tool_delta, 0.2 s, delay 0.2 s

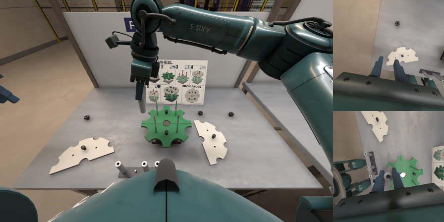R -91 224 306, -26 97 -2, -5 1 100, 21. L -540 237 295, 0 99 15, 100 0 0, 30. Base. Head 0 45. Camera 547, 0 71 71, 100 0 0

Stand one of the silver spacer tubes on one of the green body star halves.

R463606492498499504479 L500500500 B500500500 E500499
